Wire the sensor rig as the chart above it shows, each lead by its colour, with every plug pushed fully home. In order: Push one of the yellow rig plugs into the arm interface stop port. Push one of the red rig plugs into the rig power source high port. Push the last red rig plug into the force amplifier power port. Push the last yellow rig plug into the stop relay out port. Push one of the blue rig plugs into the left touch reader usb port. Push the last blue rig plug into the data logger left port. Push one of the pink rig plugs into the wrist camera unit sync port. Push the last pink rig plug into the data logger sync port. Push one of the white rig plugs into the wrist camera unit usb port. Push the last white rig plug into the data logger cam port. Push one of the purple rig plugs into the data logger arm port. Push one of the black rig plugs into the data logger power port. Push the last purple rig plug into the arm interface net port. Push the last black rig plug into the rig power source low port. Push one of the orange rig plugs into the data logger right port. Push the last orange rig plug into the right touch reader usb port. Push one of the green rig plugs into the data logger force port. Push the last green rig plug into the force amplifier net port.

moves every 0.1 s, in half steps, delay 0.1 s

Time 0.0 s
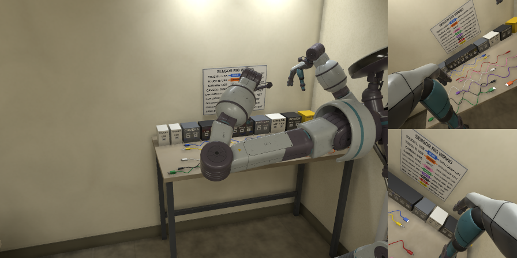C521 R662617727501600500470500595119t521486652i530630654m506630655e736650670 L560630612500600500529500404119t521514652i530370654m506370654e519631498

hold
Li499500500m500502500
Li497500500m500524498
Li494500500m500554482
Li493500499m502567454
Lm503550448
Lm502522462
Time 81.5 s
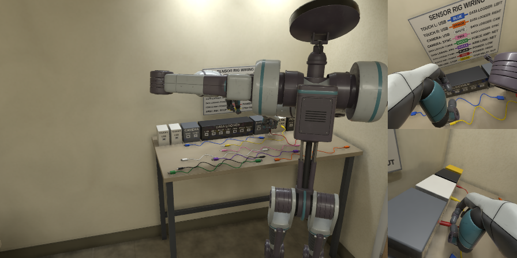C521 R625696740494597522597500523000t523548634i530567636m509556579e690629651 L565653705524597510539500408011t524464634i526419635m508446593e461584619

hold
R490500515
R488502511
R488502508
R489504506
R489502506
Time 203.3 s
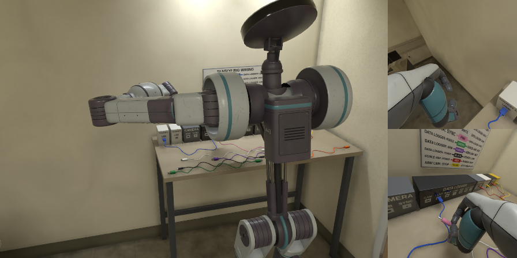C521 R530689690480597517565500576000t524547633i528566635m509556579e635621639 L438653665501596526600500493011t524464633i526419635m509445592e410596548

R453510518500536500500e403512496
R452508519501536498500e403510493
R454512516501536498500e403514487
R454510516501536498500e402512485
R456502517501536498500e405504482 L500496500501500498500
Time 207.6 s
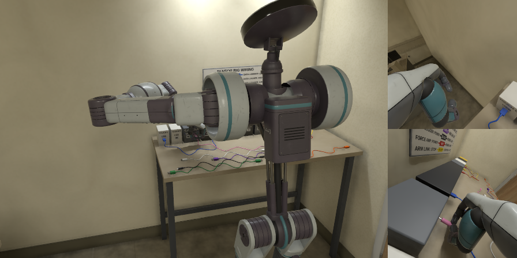C521 R503698708498599510597499522000t524547633i528566635m509555579e560618622 L438654665502596526600500493011t524464633i526419635m509445592e410596548

hold
hold
R500496503502500501500
R502494504
R500494506506500502500
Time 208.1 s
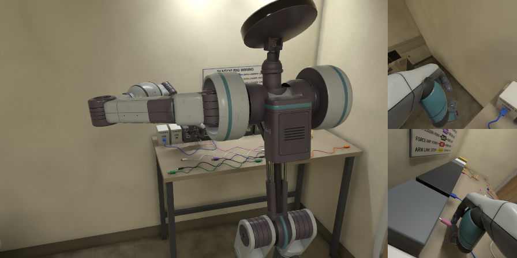C521 R503697708498599511597500522000t524547633i528566635m509555579e561617623 L438654665502596526600500493011t524464633i526419635m509445592e410596548

R500498506509500502500
R501500508511500502500
R498500509511500502500
R497500510510500503500
R498500511
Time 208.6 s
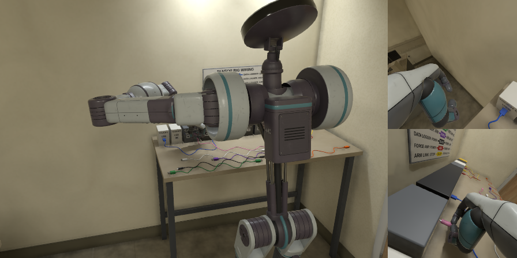C521 R502697710496598519597500522000t524547633i528567636m509555579e566619625 L438654665502596526600500493011t524464633i526419635m509445592e410596548

R498500514
R498500514503500500500
R498500514
hold
R498498511
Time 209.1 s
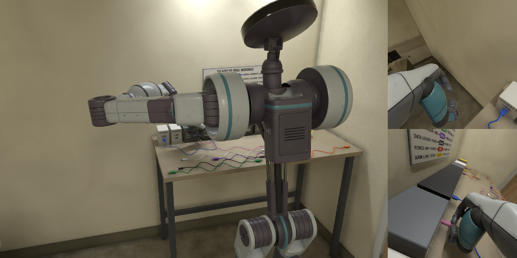C521 R502697711495598521597500522000t523547633i527567636m509555579e565619625 L438653665502596526600500493011t524464633i526419635m509445592e410596548

hold
hold
hold
R501500508500498500500t501506498i501494497 Lt500499500i500501500
R502500504t500502499i500498499
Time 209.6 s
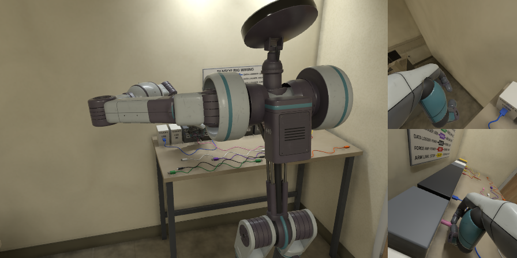C521 R502697711495598521597500522000t524547633i527567636m509555579e565619625 L438653664502596527600500493011t524464633i526419635m509445592e410596548

R502500501t500499500i500501500 Lt500497499i500503499m500500498
R500500500 Lt500501500i500500501m500500501
R501500498t500498500 Lt500498499i500502499m500500499
Rt500498500i500502500 Lt500501501i500500501m500500501
Rt500496500i499504500m500500501 Lt500499500i500502500
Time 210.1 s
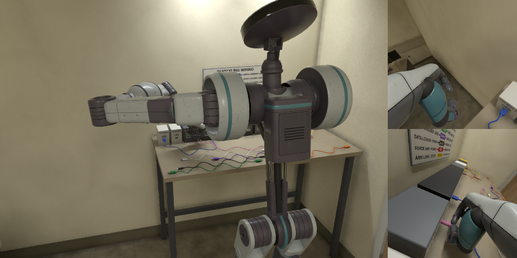C521 R502697711495598521597500523000t523546633i527568636m509555579e567619626 L438654665502596526600500493009t524463633i526421635m509445592e410596548

Rt500493500i499508499m500499507 Lt501497499i501504499m500500498
R500494500t501490500i499510499m500498509 Lt500499500i500499500m500500501
R500488500i499509499m500498509 Li500499500
R501474498t500496500i499505500m500500507 Lt499501501
R508464494m500501505e533482523
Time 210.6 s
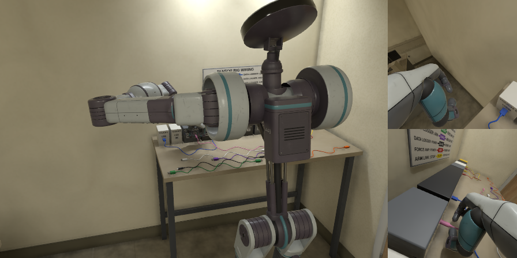C521 R502695711495598521597500523010t524536633i526579635m509553589e568619626 L438654665502596526600500493007t524461633i526422635m509446593e410596548

R526460482499494502500 Lt500501500
R543466468499486502500
R564470463499478502500
R579468463498470499500
R590468475498466499500e656486537
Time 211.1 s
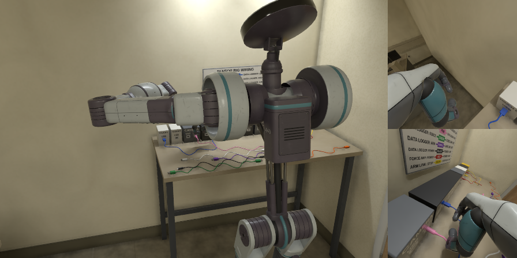C521 R512686704492597522594500534011t524536633i526580635m509554592e590618636 L438654665502596526600500493008t524462633i526422635m509446593e410597548

R594470492497464500500t501500500e651476527
R594470507499462502500e643472518
R592470516499462502500e638470508
R592472519499460502500e633468501
R592472519499462502500e633466493
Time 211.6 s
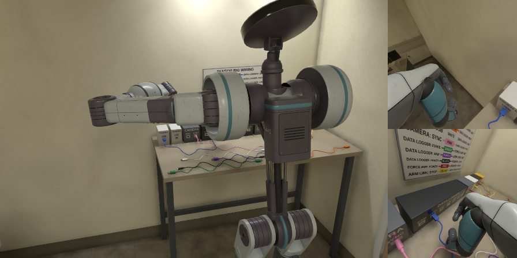C521 R536678704486597519578499563011t524536633i526580635m509554592e627612642 L438654665502596526600500493008t524462633i526422635m509446593e410596547

R592470516499462502500e631466486
R592468516499462502500e629468479
R593468511499460502500e630468469
R595468506500462503500e629468461
R597466501500462503500e627466451
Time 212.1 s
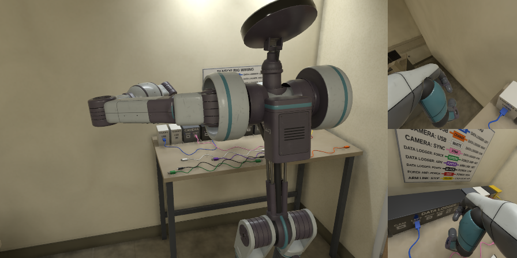C521 R559671708480597512552500586011t524536633i526580635m509554592e660604638 L438654665502596526600500493008t524462633i526422635m509446593e410597548

R598468497500462503500e622470447
R595466497499462504500e617470440
R596468496499462504500e610472436
R596466498500462503500e601470431
R598466497500460503500e593470429
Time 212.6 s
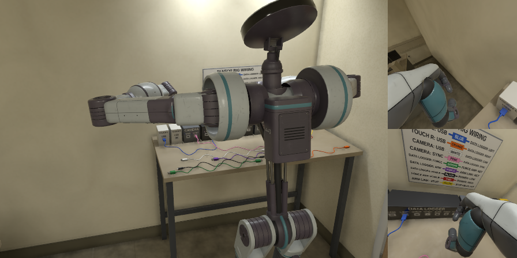C521 R583662707476597505520500598011t524536633i526580635m509554592e691596625 L438654665502596526600500493008t524462633i526422635m509446593e410596548

R594466499500462503500e583472431
R589470498500466503500e570476437
R577476500500470503500
R565476501499474504500
R543486500497482503500 L516506503500504500500
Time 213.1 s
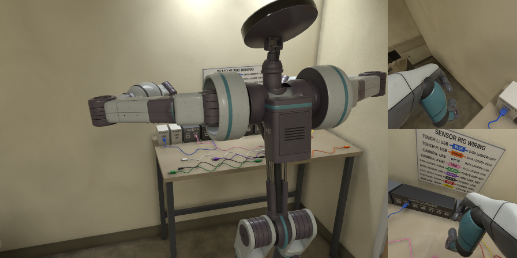C521 R605655706475597498489499599011t524536633i526580635m509554592e710589608 L438653665502596526600500493008t524462633i526422635m509446593e410596548

R518494500 L542512507500510500500
R502498501 L569518512500516500500
R500500503 L589524516500520500500e517512536
L602528516500524500500e520512541
L608526516500526500500e524516542
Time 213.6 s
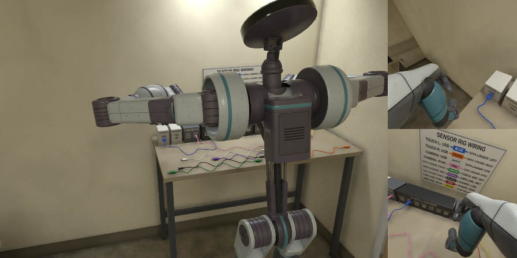C521 R609654705474597495484500599011t524536633i526580635m509554592e714588605 L454658667505596526598500481008t524462633i526422635m509446593e412599552

L608526516500526500500e527518545
L608526516500526500500e530518545
L610532516498526499500e533522547
L609528517501526498500e535520548
L609530517500526500500e536520547
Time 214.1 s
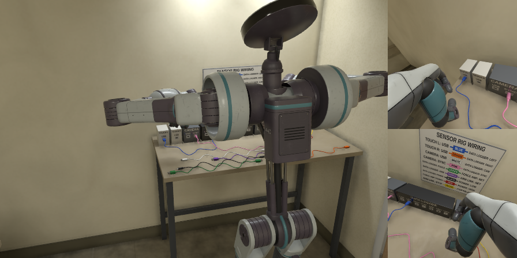C521 R609653705474596495484500599011t524536633i526580635m509554592e714588605 L482665671510597524591500459008t524462633i526422635m509446593e420603564

L609530517500526500500e538522548
L608524519501526498500e540518548
L608532516500526497500e543522548
L609528517501526498500e546522548
L609524517500526500500e550518546
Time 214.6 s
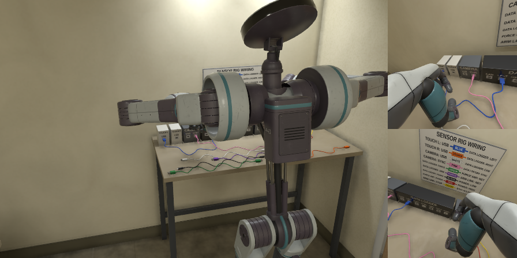C521 R609654705474597495484501599011t524536633i526580635m509554592e714588605 L510673675516597520579500439008t524462633i526422635m509446593e430609577

L610522516500526500500e553518546
L610518516501528498500e553514546
L612516517501528498500e555512547
L612510517501526498500e557510547
L611506519501526498500e562508545
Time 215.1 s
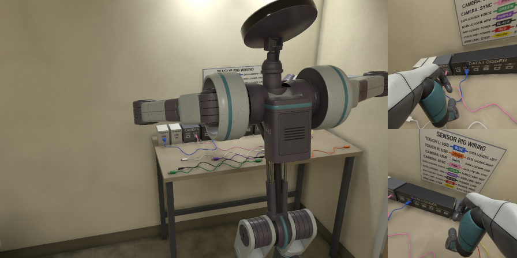C521 R609654705474597495484501599011t524536633i526580635m509554592e714588605 L539677680520597516562500422008t524462633i526422635m509446593e444613590

L612508517500528500500e564508542
L612508517500528500500e567508542
L615508517501526498500e568506540
L612510517501526498500e570508539
L612508517501526498500e572506536
